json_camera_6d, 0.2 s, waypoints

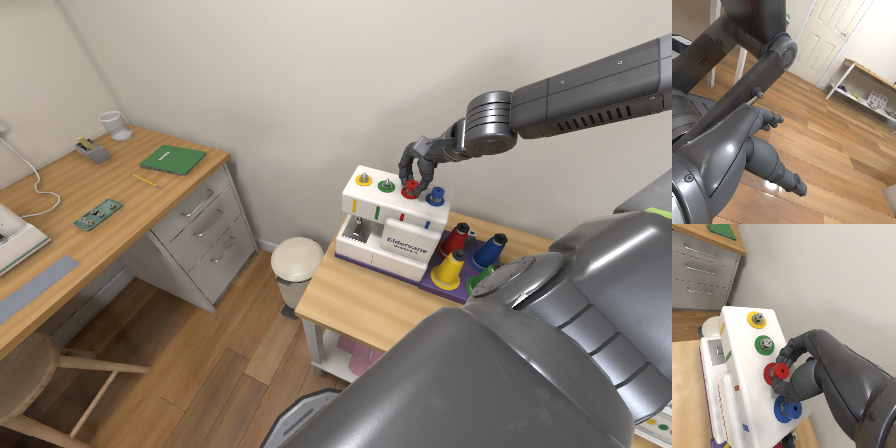R 173 -89 600, -1 65 76, -38 -71 60, 23, tips 15 28 124, 24 66 125, 6 65 125, -10 40 66, -21 39 59. L -227 832 444, 11 97 -21, -99 10 -6, 96, tips 15 12 123, 21 -106 124, 4 -106 125, -13 -107 122, -28 -104 102. Base. Head -37 49. Camera 1419, 1 -65 -76
{"right": {"position": [0.173, -0.089, 0.600], "rotation": [-0.927, 0.282, -0.249, -0.376, -0.707, 0.599], "gripper": 0.023, "thumb": [0.015, 0.028, 0.124], "index": [0.024, 0.066, 0.125], "middle": [0.006, 0.065, 0.125], "ring": [-0.010, 0.040, 0.066], "little": [-0.021, 0.039, 0.059]}, "left": {"position": [-0.227, 0.832, 0.444], "rotation": [0.040, -0.220, -0.975, -0.993, 0.101, -0.063], "gripper": 0.096, "thumb": [0.015, 0.012, 0.123], "index": [0.021, -0.106, 0.124], "middle": [0.004, -0.106, 0.125], "ring": [-0.013, -0.107, 0.122], "little": [-0.028, -0.104, 0.102]}, "base": [0.000, 0.000, 0.000], "head": [-0.650, 0.851]}

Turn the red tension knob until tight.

{"right": {"position": [0.173, -0.089, 0.600], "rotation": [-0.994, 0.079, -0.080, -0.112, -0.754, 0.647], "gripper": 0.000, "thumb": [0.017, 0.050, 0.116], "index": [0.023, 0.054, 0.122], "middle": [0.006, 0.055, 0.120], "ring": [-0.010, 0.040, 0.064], "little": [-0.021, 0.039, 0.058]}, "left": {"position": [-0.227, 0.832, 0.444], "rotation": [0.040, -0.220, -0.975, -0.993, 0.101, -0.063], "gripper": 0.096, "thumb": [0.015, 0.012, 0.123], "index": [0.021, -0.106, 0.124], "middle": [0.004, -0.106, 0.125], "ring": [-0.013, -0.107, 0.122], "little": [-0.028, -0.104, 0.102]}, "base": [0.000, 0.000, 0.000], "head": [-0.650, 0.851]}
